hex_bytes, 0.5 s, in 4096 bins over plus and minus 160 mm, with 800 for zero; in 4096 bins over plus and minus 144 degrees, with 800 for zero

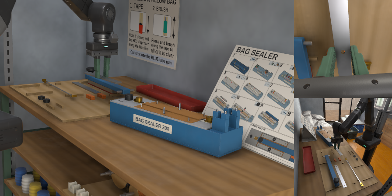R -153 346 1753, 0 100 -1, -79 0 -61, 26. Base. Camera 461, 1 24 97, 100 -4 0

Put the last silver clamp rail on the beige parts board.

22D75E9438017FF821FF4800800800
